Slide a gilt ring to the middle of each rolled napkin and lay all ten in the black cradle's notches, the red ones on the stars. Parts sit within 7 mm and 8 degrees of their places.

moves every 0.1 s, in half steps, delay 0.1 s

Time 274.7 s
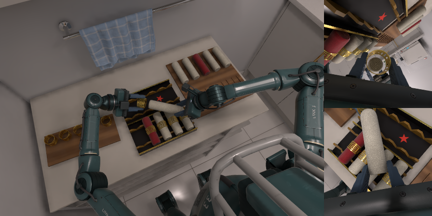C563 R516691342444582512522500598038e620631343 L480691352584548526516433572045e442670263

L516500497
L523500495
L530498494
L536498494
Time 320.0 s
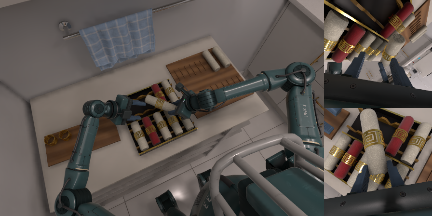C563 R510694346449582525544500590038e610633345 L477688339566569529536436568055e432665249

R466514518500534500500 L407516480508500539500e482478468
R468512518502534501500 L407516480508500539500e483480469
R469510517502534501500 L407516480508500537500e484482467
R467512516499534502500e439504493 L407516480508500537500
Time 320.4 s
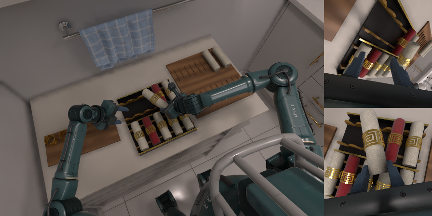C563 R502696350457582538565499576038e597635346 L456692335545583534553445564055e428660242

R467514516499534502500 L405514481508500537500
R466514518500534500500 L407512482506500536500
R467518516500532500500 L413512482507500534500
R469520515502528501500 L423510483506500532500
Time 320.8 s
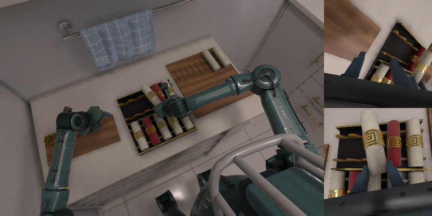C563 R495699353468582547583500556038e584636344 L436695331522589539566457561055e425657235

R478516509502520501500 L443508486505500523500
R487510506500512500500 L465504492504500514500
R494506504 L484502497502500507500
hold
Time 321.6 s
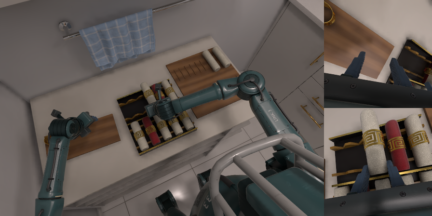C563 R490703356476582552591500542038e575640341 L423696328505590543574468559055e424657230

R499516497 L475506498503500510500
R501530498 L455514495505500517500
R501538498 L439518493505500523500
R499540497 L429520492505500527500
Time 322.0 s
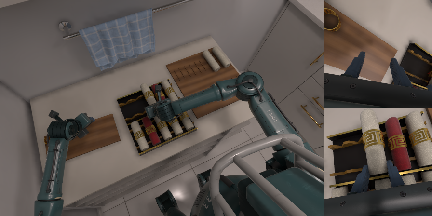C563 R490707356476582552591500542038e574642341 L418698327499589545576472559055e424657228

R499534497 L423520490506500530500
R500524500 L423520490506500530500
R502514501 L424518492506498530500
R502508501 L426518493507498528500
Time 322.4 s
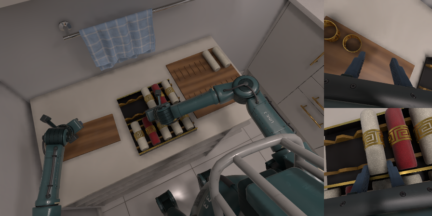C563 R490714355476582552591500542038e573646341 L402702325480585548580486558055e423658225

R500504500500500500510 L431518491506500525500e500502489
L448514492503500520500e500496489
L467506497504500514500e499500496
L485502499502500507500
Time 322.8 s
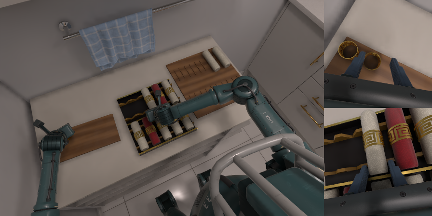C563 R490715355476582552591500542048e573647341 L388706324465578552582498558055e423658222

hold
hold
hold
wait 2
R500492500
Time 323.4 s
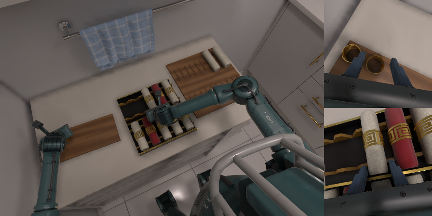C563 R490715355476582552591500542048e573647341 L386706324463577552582500558055e423659222

R500482500
R502464501e504472501 Le501500498
R507448505498502499506
R519444517
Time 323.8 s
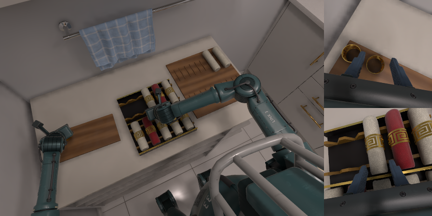C563 R490710355476582552591500542048e573644341 L386706324463577552582500558055e423659222

R534454529500500500500
R554472545 L500500500
R572488555
R582500563
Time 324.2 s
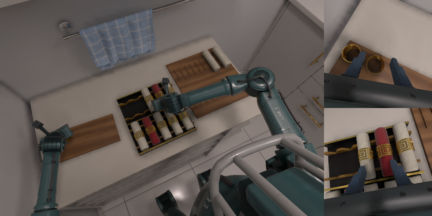C563 R499701363476582552591500541054e582638343 L386706324463577552582500558055e423659222

R583502565e583494510
R581502565e581496505
R580500567e580498501
R583504565e575500497
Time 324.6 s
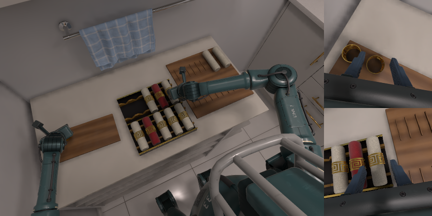C563 R517701377476582552591500541054e601637346 L386706324463577552582500558055e423659222

R583502565
R583502565
R583502565
R583504565
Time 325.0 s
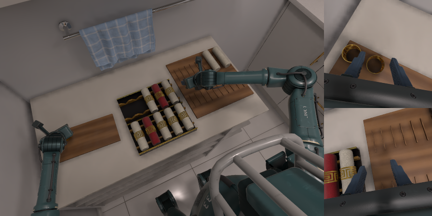C563 R535702391476582552591500541054e617638345 L386706324463577552582500558055e423659222

R583502565501500498500e547500487
R581502565
R582502567
R584504568
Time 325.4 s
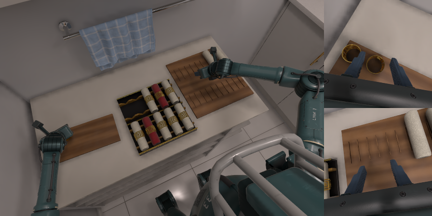C563 R552702405477582552591500542054e628639342 L386706324463577552582500558055e423659222

R581504565
R577506559
R568508554502502501500
R550508539
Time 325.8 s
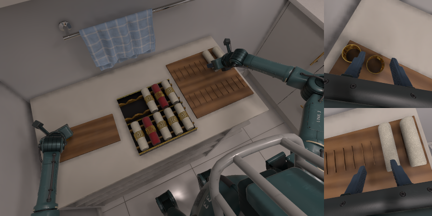C563 R570704419476582552591500542054e635641339 L386706324463577552582500558055e423659222

R530506523e499502502
R513502511e497494501
Re497494501
R500500500501500498500
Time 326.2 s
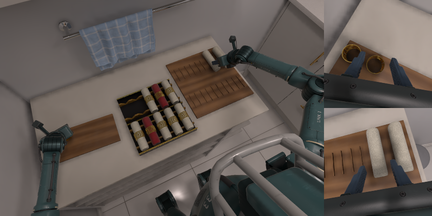C563 R575705423476582552591500541054e636642339 L386707324463577552582500558055e423659222

hold
hold
R501508498 L500508500
R499518496 L500518500
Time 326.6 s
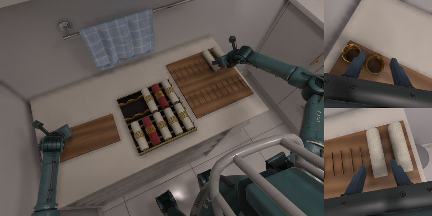C563 R575705423477582552591500541054e635642339 L386706324463577552582500558055e423659222

R500532494 L500532500
R502540494 L500540500
R502542494 L502542501
R501540496500498500500 L502538501
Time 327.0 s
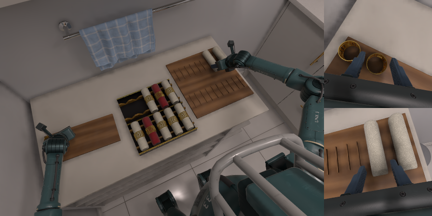C563 R575712422477582552591499541054e635644339 L386713324463577552582500558055e424661223

R501528496 L500528500
R501518496 L501518498
R501508498 L501508498
L500502500
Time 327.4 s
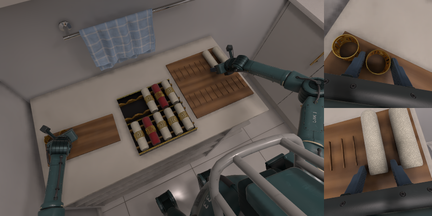C563 R576717421476582552591499542054e635646339 L386719324463577552582500558055e424663223

hold
R500500500500500500473 L500500500500500500479
hold
hold
hold
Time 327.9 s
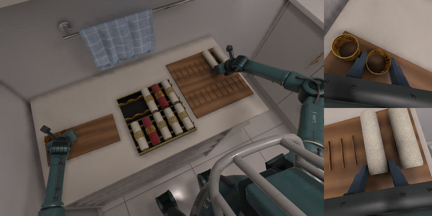C563 R576718422476582552591499542042e635647339 L386719324463577552582500558046e424663223

hold
hold
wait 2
R500494500 L500492500
R500486500 L500480500
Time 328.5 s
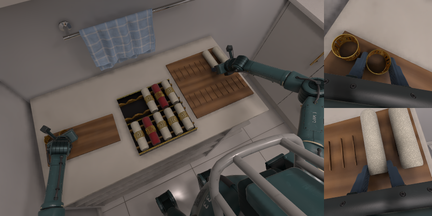C563 R576718421476582552591499542038e635647339 L386719324463577552582500558045e424663223

R498472499 L506458502499500496500
R497460497 L515440505498500489500
R493448491499496502500 L529432508497500480500
R486442485500492500500 L544436513495500473500
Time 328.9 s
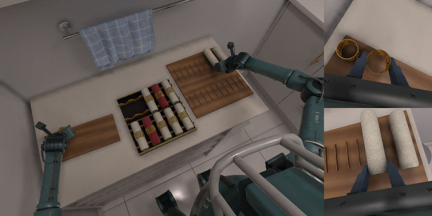C563 R575711421476582552591500542038e636645339 L388709324467579551581496558045e424661223

R481440476500490500500 L560454521492500468500
R473446467500488500500 L569474527491500465500
R463460455500484500500 L575488527492500463500e505494540
R454474444500480500500 L579492528492500463500e507494541
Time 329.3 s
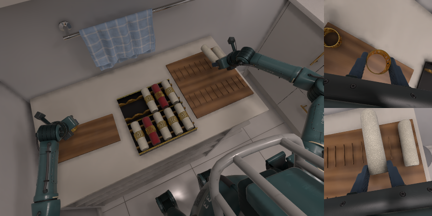C563 R570699415472582550587500550038e639641337 L401700329488587547578480559045e424658229

R447486433499476502500 L579494528492500463500
R443492427499476502500 L581494529492500463500
R442494424500476500500e501490498 L579494528492500463500
R442494424500474500500 L579494528492500463500
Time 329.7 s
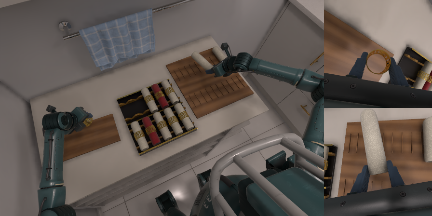C563 R559696400464582545577500564038e642639335 L418699335512590541570463561045e426658238

R442492424500474500500 L579492528492500463500
R444492425499476502500 L581490529492500463500e518504540
R444494425497476501500 L579492528492500463500e519504536
R442494424498474499500 L579490528494500464500
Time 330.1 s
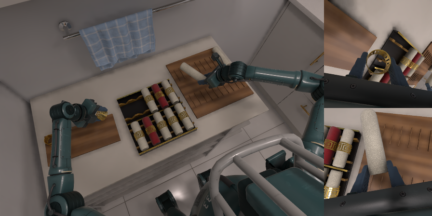C563 R547694384456582537564500577038e640637336 L436697341537586536558449563045e429659247

R444494425500474500500 L579490528492500463500
R444494425500476500500 L579490528492500463500
R444494425499476502500 L579488528492500463500
R443494422499474502500e466488513 L577488527492500463500
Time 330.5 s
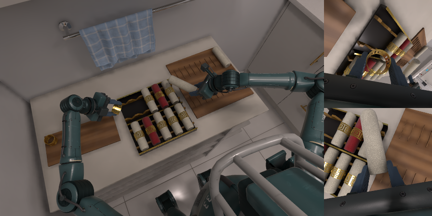C563 R534693368450582528549500587038e636636338 L453695347559575531543439567045e434662256

R444492423500474500500 L578488525494500464500
R446492426500476500500 L579488524494500464500
R449494429500478500500 L575490516493500466500e522518521
R454494437499480502500 L568492507494500470500
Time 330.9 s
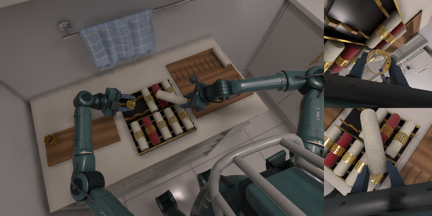C563 R523692351446582518532500595038e628634341 L470692352577558527525434570045e440667263

R467496455499484502500 L551494499497500480500
R482498472500490500500 L533496497498500489500
R491498488 L514496496
hold
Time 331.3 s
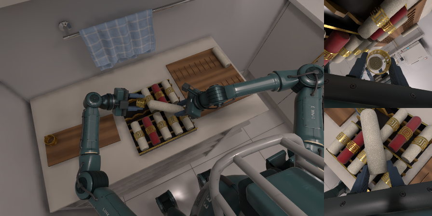C563 R516691343444582513522500598038e621633343 L479691352584548525516433572045e443670264

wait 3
L500500500
L502500501
L506502500
L511502498
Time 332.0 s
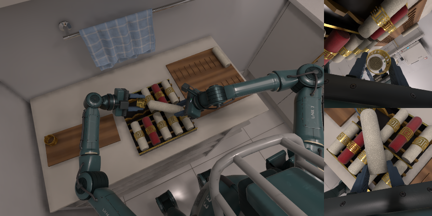C563 R516691343444582513522500598038e621633343 L480691352584548525517433572045e443670264

L518502496
L525502496
L534500495
L539500491
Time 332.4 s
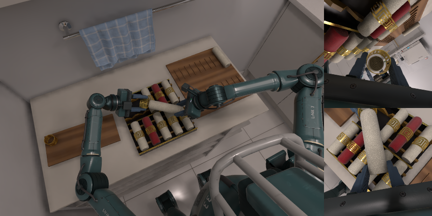C563 R516691343444582513522500598038e621633343 L483691351584548525517433572045e442672263

L544500488
L548500489
L553500489
L551498488e498506493
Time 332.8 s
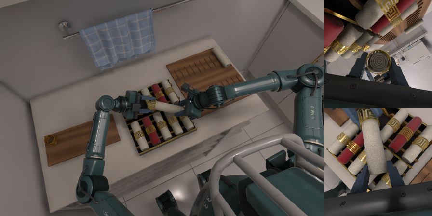C563 R516691343444582513522500598038e621633343 L493691349584548525517433573045e442675261

L548498489e498502495
L539498491
L529500495
L516500497
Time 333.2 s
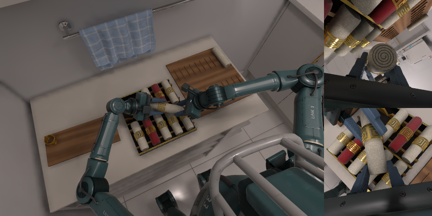C563 R516691343444582513522500598038e621633343 L503691347584548525517433573045e442676260

L507500498
L501500498500500500517
hold
L500500500
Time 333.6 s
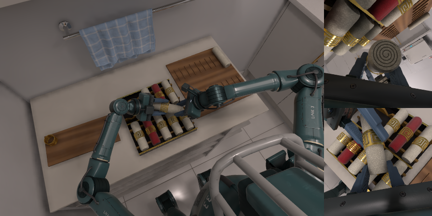C563 R516691343444582513522500598038e621633343 L505691346584548525517433573046e443676260

hold
hold
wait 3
L491494497
L475488493501500503500
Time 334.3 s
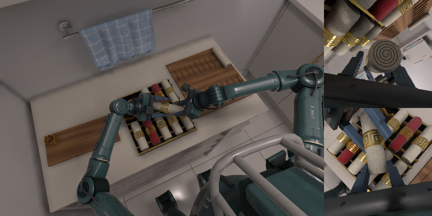C563 R516691343444582513522500598038e621633343 L505691346584548525517433573062e443676260

R496500501499502502500 L452480487501500509500
R489502502499508502500 L430476482503498516493
R475506504500516500500 L412484478505498523500
R464508504500522500500 L403496474503498529500e464462464
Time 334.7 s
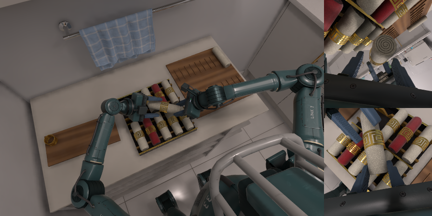C563 R515691343444582514525500597038e620634344 L496687344581553526520433572061e438673257

R457512508500528500500e437496510 L399506475503498533500e467462463
R452512509500532500500 L397514474506498536500e471468462
R450512510500534500500 L395518473506498536500e474474459
R450512510500534500500 L392518475506498538500
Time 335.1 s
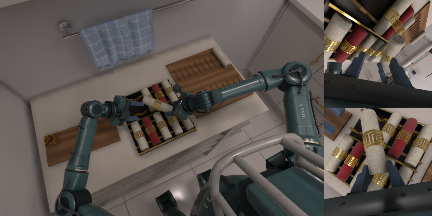C563 R506694344449582525544500590038e607633345 L474688338566569530534437570055e431665249

R450512510502534501500 L394516475506498538500
R450512510502534501500 L394516475504498537500
R451512508500534500500 L394516475504498537500
R450512510500534500500 L392514475506496538500
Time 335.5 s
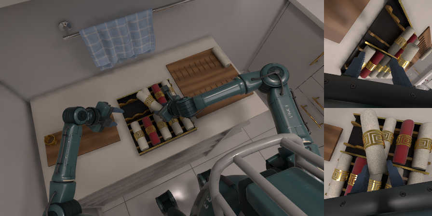C563 R495697347457582537565500576038e590635345 L451692333544583534550446568055e427661241

R451514508502534501500e423508479 L393514473506496538500e486480461
R451514508501534503500e420510474 L395514473506498538500
R451516508501532503500 L400510477504498536500
R453520507500528500500 L412510479504498531500
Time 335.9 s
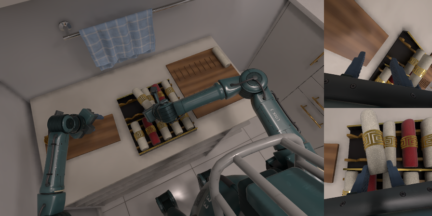C563 R485700348468582547583500556038e573638340 L428695327518591538562459567055e424657232

R466518505500520500500 L438508484505498523500
R478510503502512501500 L461504490504498514500
R491504501 L482500496
L494500500499500502500
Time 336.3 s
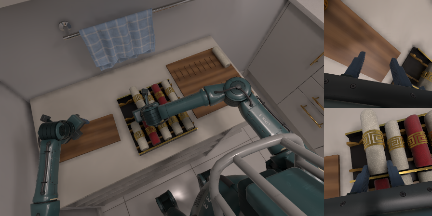C563 R477703349476582552591500542038e562641335 L414697324502591541567468567055e424656228

L500500500499500502500
hold
hold
R500508500 L488504498501500504500
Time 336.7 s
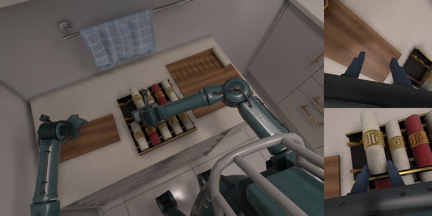C563 R477703349476582552591500542038e562642335 L413697324501591541568469567055e424656228

R500518500 L472508496501500509500
R501530498 L448512492503498516500
R501538498 L428516487505498523500
R501540498 L418520486505498529500
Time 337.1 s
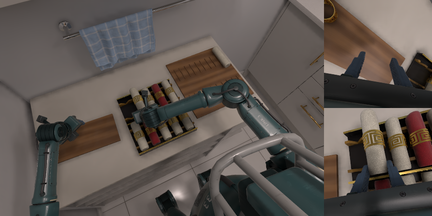C563 R477707349476582552591500542038e562644335 L407698323494591542569473567055e423657227

R501536498 L414522486504498531500
R501526498 L411520488505498529500
R500514500 L412518486505498529500
R500506500 L416518485505498529500
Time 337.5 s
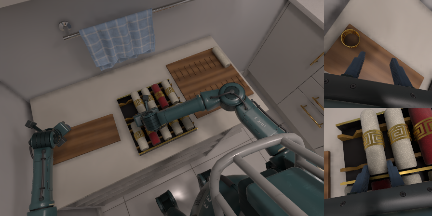C563 R477715349476582552591500542038e561648334 L388703320475586545573486567055e423658224

R500502500500502500510 L422516487505498527500
R500502500 L442512490503498520500
L463508496502498513500
L484504498502500507500
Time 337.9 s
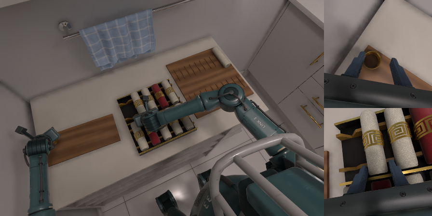C563 R477715349476582553591500541048e560649334 L372706318459578547574498568055e424659223

hold
hold
hold
hold
R500492500
